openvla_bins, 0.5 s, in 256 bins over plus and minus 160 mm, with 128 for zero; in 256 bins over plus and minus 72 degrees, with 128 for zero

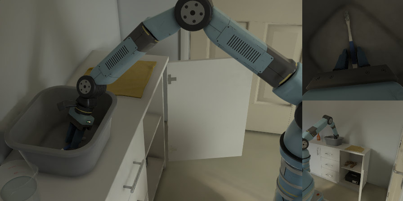R -290 152 1366, -36 91 22, -65 -42 63, 30. Camera 1292, -4 -81 -58

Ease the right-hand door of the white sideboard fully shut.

140 78 107 128 128 128 72
